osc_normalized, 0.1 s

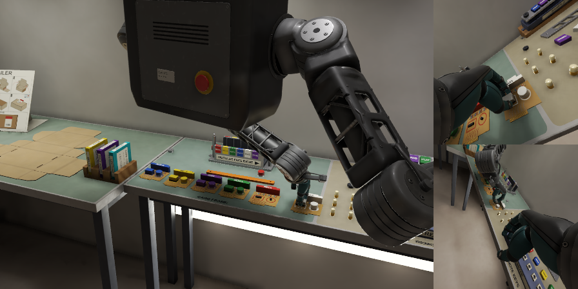R 249 -440 160, 0 0 -100, 51 86 0, 36, tips 15 21 125, 24 73 125, 6 72 125, -10 40 66. L 328 -115 26, 12 3 -99, -95 -28 -13, 14, tips 15 -33 124, 24 -61 125, 7 -62 124, -10 -43 56. Base. Camera -686 -541 650, 74 55 -38, 60 -80 0

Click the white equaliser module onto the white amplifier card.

[0.000, 0.000, 0.000, 0.000, 0.000, 0.000, 0.25, 0.000, 0.000, 0.000, 0.000, 0.000, 0.000, 0.000, 0.000, 0.000, 0.000, 0.000, 0.000, 0.000, 0.000, 0.000, 0.000, 0.000, 0.000, 1.00, 0.002, -0.027, -0.015, 0.001, 0.013, -0.003, 0.001, 0.017, -0.013, 0.000, 0.000, 0.000, 0.000, 0.000, 0.000]
